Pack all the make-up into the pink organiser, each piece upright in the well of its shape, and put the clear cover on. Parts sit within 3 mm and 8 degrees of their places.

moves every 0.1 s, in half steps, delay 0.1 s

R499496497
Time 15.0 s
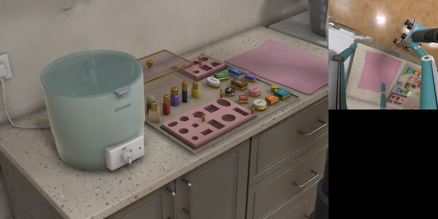C531 R665656651500600500413500451175t500404700i583548700m417548700e741600608

R488496500500498500500t500506500i495497500m505497500
R475498503500494500500t500512500i490494500m510494500
R453498511500488500500t500512500i490494500m510494500
R436500519500480500500t500511500i491495500m509495500
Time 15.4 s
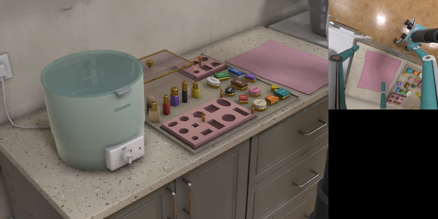C531 R662656652500600500414500448156t500416700i573542700m427542700e738604611

R424502524500470500500t500511500i490495500m510495500
R419504525500462500500t500511500i491495500m509495500
R415508523501456498500t500511500i491495500m509495500e429552569
R415512523503454499500t500511500i491494500m509494500e433532559
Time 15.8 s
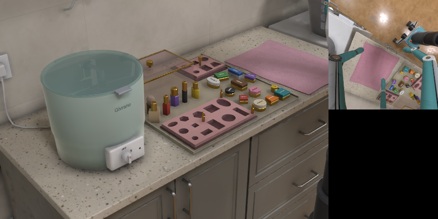C531 R650657656500600499426499433129t500430700i562536700m438536700e727615624

R417516524503454499500t500511500i491494500m509494500e437512553
R420520523502454501500t500511500i490494500m510494500e448500543
R421524521500452500500t500511500i490495500m510495500e446496542
R422528522500452500500t500511500i490495500m510495500e449502537
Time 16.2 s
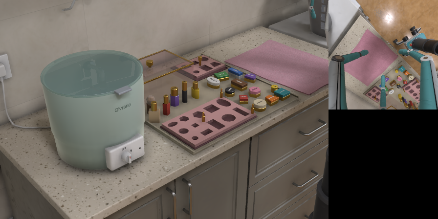C531 R637661661500600500446500416100t500445700i549528700m451528700e716617633

R422532522502452501500t500512500i490494500m510494500e448502534
R424534521502454501500t500512500i490494500m510494500e448506531
R425538522502456501500t500512500i490494500m510494500e446508530
R426538520502462501500t500505500i490494500m510494500e445516527
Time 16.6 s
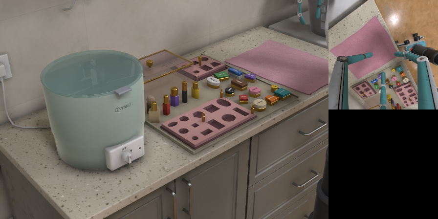C531 R625667665500600500469500405070t500461700i537521700m463521700e706618640

R435536518502468501500t500505500i495497500m505497500
R446528516502478501500t500502500
R464518508502486501500t500510498i491495498m509495498
R479508503t500501500i498499500m502499500
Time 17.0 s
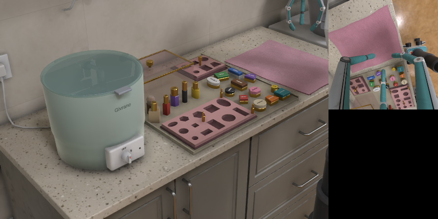C531 R616672668500600500484500401055t500467699i529517699m471517699e698620643

hold
hold
R498498496500500500500
hold
B500501502
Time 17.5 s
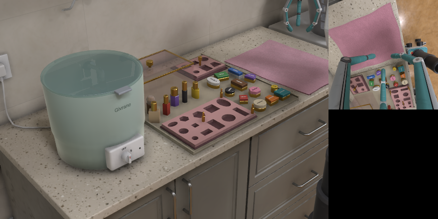C531 R615673668500600500485500401055t500466700i529517700m471517700e697621644

B500506511
B500515527
B499524543
B498532556
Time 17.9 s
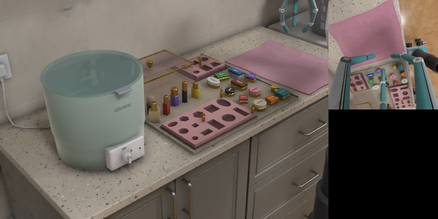C531 R605673667499600500490500401055t500466700i529517700m471517700e683621647

B498536564
B498535565
B498531560
B499525549
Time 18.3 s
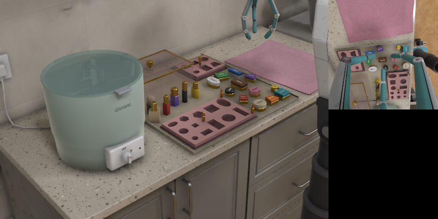C531 R565672651500600500509500400055t500466700i529517700m471517700e647621648

B500517533
B500507516
R510500506
hold
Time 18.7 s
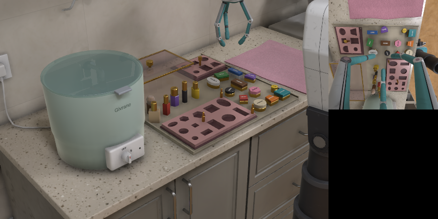C531 R550672643501600500517500401055t500466700i529517700m471517700e638621647

hold
hold
hold
hold
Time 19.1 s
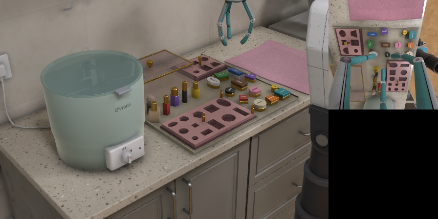C531 R551673645500600500517500401055t500466700i529517700m471517700e637621647

hold
hold
hold
hold
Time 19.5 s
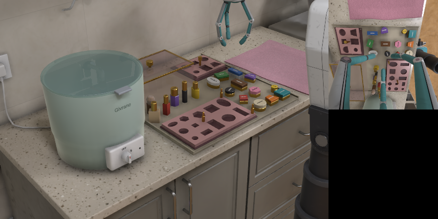C531 R551673644500600500517500401055t500466700i529517700m471517700e637621647

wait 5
R500496493
hold
hold
hold
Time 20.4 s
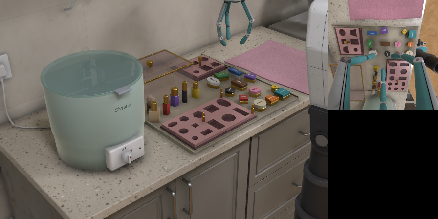C531 R551672644500600500517500401055t500466700i529517700m471517700e637621647

hold
R503496511500496500500t500506500i495497500m505497500
R507496530500492500500
R512496560500484500500t500506500i495497500m505497500
R518500584500476500500t500502499i498499499m502499499
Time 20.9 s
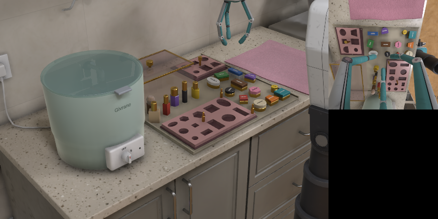C531 R551672647500600500519500402044t500471700i525514700m475514700e638620647

R523512604500468500500t500510497i488493496m512493496
R523532611502464501500t500502500i498499500m502499500
R520566600502464501500t500507499i492495498m508495498
R518596582502464501500t500497502i504503502m496503502
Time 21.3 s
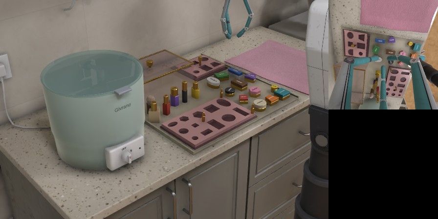C531 R554675663500600499536499407031t500477699i518511698m482511698e640620647

R513620555503462499500m497502501
R509632534503464499500t500496501i505503502
R506628518503468499500
R504614509502474501500
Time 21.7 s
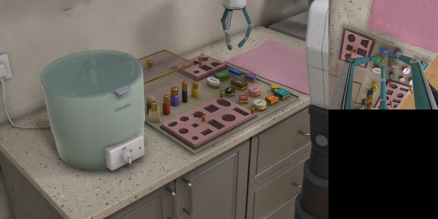C531 R557695673501600499554499416036t500476700i521512700m479512699e641626646

R502588504502482501500
R501564498
R499536497
hold
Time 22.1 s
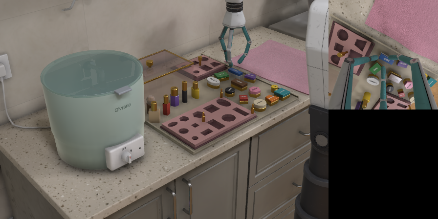C531 R557709674500600500562499421036t500475700i521512700m479512699e641630645

hold
hold
hold
R500504496
R500510496
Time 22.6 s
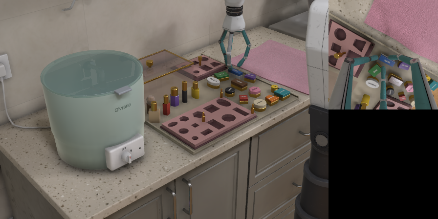C531 R557711674500600500562500422036t500475700i521512700m479512699e641631644

R500520496
R500524496
R500524496
R502520497
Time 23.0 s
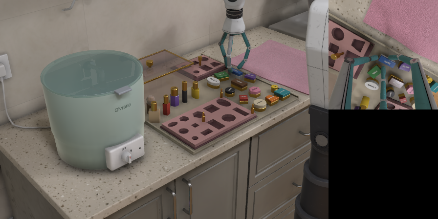C531 R557714674500600500562500421036t500475700i521512700m479512699e640632644

hold
hold
R499500497
Rt500503500i497498500m502499500
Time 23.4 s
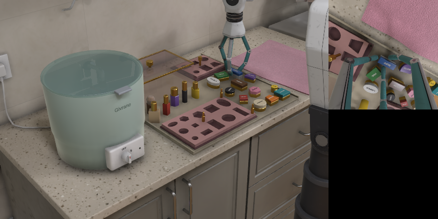C531 R557716674500600500562500421036t500475700i521512700m479512699e641633644

Rt500509500i492495500m506496500
Rt500501500i498499500m501499500
Rt500505498i493496497m507496498
Rt500511497i486492495m514492496
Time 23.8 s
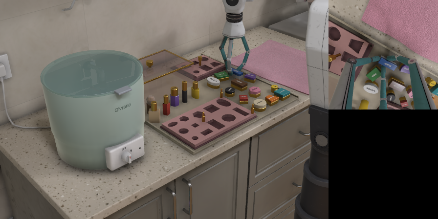C531 R557716674500600500562500421027t500480700i516510700m483510699e640633644

Rt500516495i481489493m519489493
Rm518490494
Ri482492493m519491493
Rt500510497i481492493
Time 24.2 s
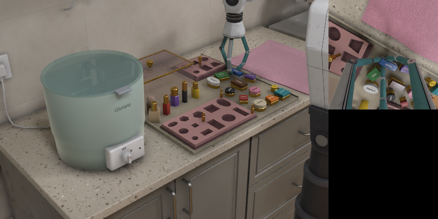C531 R557716674500600500562500421017t500486698i513507698m486507698e640633644

Rm519492493
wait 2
R500482496
R501466494
R499442483
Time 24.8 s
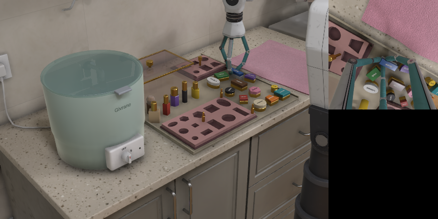C531 R557715674500600500562500421017t500486698i513507698m486507698e641632644

R498426466i480493493m520493493
R495420436
R493424406
R491442382
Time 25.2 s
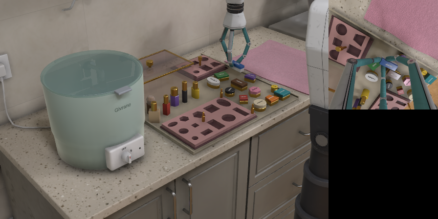C531 R556703666500600500562500421017t500487698i513507698m486508698e643629645

R492458368
R489472362498502499500
R490484357t500508497i479493492m521493492
R490492357
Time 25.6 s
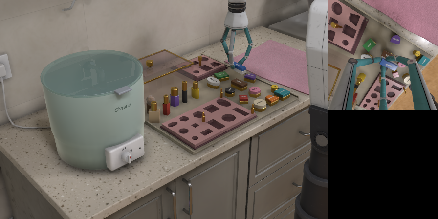C531 R554698645500600501561501421017t500487697i513507698m486508698e643629645

R491496355e478512501
R492502358t500508498i479494493
R491508360
R490518364
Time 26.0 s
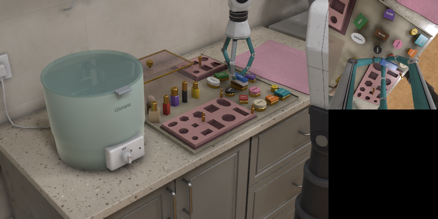C531 R553698622500600501561500421017t500487698i513508699m486508698e638631645

R491528374
R494540400
R497548430t500507498i478493492m521494493
R498546458
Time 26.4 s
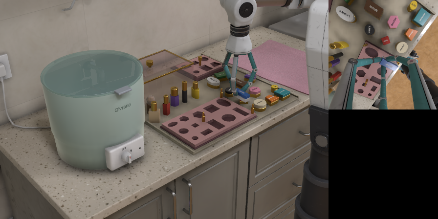C531 R551704605500600500561500421017t500487698i513508699m486508699e631638643

R499538478
R501524491
hold
hold
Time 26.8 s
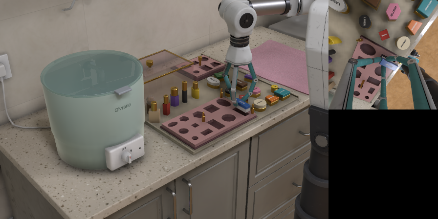C531 R551710603500600500561500421017t500487698i513508699m486509699e630640642

Rt500506498i478494492m522493492
R499498497
hold
Ri478495492m521494492
Rt500505499
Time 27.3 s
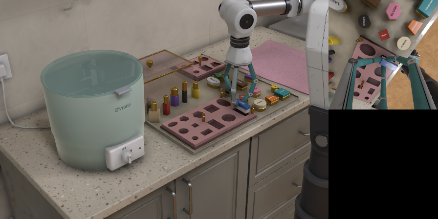C531 R551710603500600500561500421017t500487698i513508699m486509699e630640642

hold
hold
hold
Rm522495492
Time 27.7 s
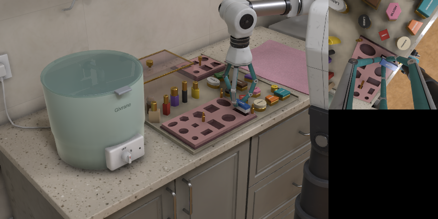C531 R551710603500600500561500421017t500487698i513509699m486509699e630640642

hold
hold
R499500497502502501500t500504499
R500504500502504501500i478495492
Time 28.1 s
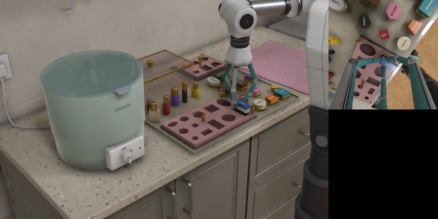C531 R551710603500600500561500421017t500487698i513509699m486509699e630640642

R499508502
R499510502
R498510499
R499510497
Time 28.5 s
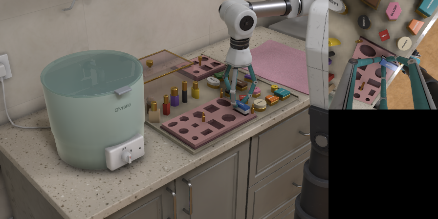C531 R551712603500600500560500420018t500487698i513509699m486509699e631641642

R499512497
R501512498
R501512498
R502510497
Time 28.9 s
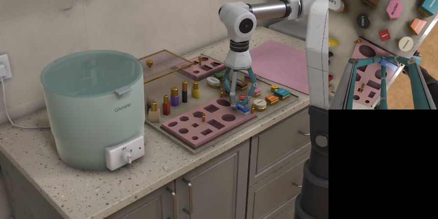C531 R551714604500600500560500420018t500487698i513509699m486509699e631642642

R500508496
hold
R499502497
hold
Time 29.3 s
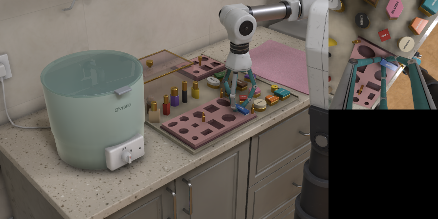C531 R551715603500600500560500420018t500487698i513509699m486509699e631642641

hold
R499500497t500502499i488497496m512497496
Rt500501500i499500500m501500500
Rt500499500i501500500m499500500
Rt500498500i501501500m499501500
R501498498t500498500i501501500m499501500
R501496498t500497500i502502500m498502500
R501490498t500496500i504503500m496503500
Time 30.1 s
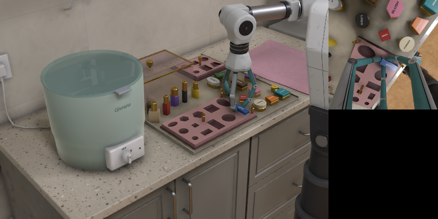C531 R551715604500600500560500420022t500485698i515509699m484510699e631642641

R499480497t500497500
R497460501t500497500i502501500m499500500
R496442510t500495501i503501501m498500501
R487430539t500489501i507504501m493503501
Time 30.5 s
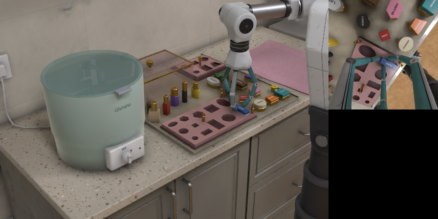C531 R551711604500600500560500420031t500480698i519512699m481512699e631640642

R477430571500498500500t500489501i509504501m491504501
R467444602t500492500
R460460621500496500500m497502500
R458478632i501501500
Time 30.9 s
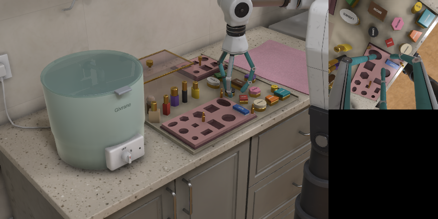C531 R547702616500600500560500420051t500468699i528516700m472516700e631635644

R458490636500496500500
R457502638
R457512633502496501500
R462530618
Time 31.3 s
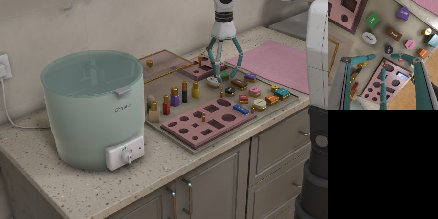C531 R540700638500600499562499421053t500467699i528516700m472516700e628633645

R471544595
R482548564502498501500
R491544534
R496528514
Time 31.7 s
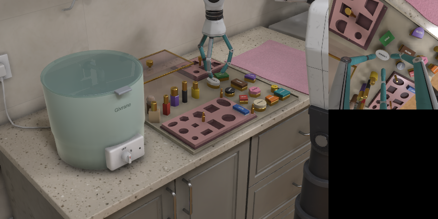C531 R536707653500600499563499422053t500467699i528516700m472516700e624634644

R499514502
hold
hold
hold
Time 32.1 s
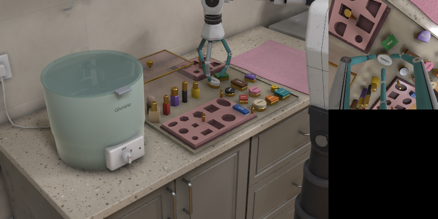C531 R535710654500600500563500423053t500467699i528516700m472516700e624635644

hold
R501504498
R501512498502502501500
R501522498
R500526496
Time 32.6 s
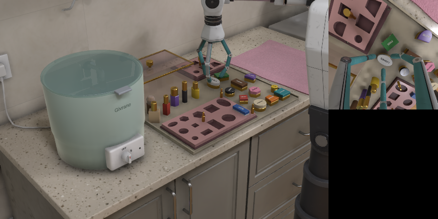C531 R535712654500600500563500422053t500467699i528516700m472516700e624636644

R500524496500502500500
R499520497
hold
hold
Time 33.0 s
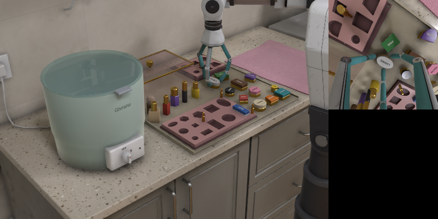C531 R535716654500600500562500422053t500467699i528516700m472516700e624637643

hold
Rt500502500i497498500m503498500
Rt500508500i495497500m505497500
Rt500510500
Rt500505500i495497500m505497500
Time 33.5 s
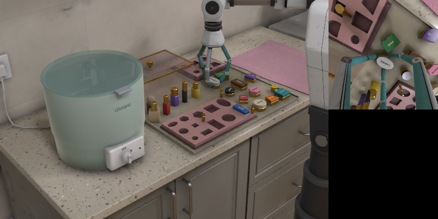C531 R535716654500600500562500422043t500473699i525514700m476514700e624637643

Rt500498500i495497500m505497500
Rt500505499i492496498m507496498
Rt500512497i485492495m514492495
Rt500516495i480489492m520489492
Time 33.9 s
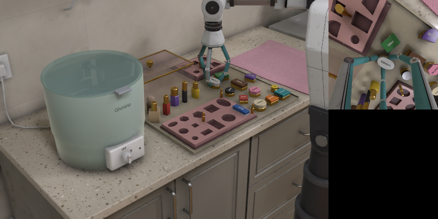C531 R536716654500600500562500422036t500477699i522512700m478512700e624637643

Rt500514496
hold
hold
R500484496i480490493
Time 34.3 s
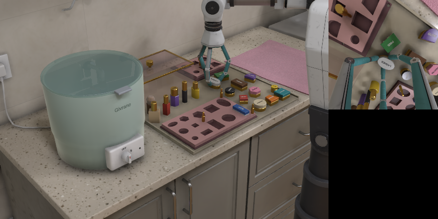C531 R535716654500600500562500422035t500478698i521512699m479512699e624637643

R500466496
R501436494
R502412489m520491493
R502390478
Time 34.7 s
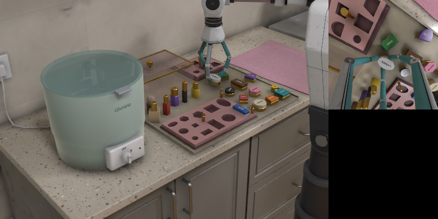C531 R536709654499600500562500422035t500478698i521512699m478511699e625634644

R504378463
R509382437
R512398413e502464508
R514430386
